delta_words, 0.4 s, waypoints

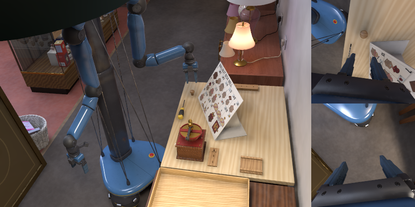R -604 1409 1242, 0 100 0, 85 0 -53, 94. L 118 1170 1714, 4 97 -25, 99 -6 -10, 46. Base. Camera 2111, -6 61 79, 99 10 0

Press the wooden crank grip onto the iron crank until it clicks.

R right 0 L right 2 down 69 away 30 tipnear 1 cw 5 tipleft 3 B500500500
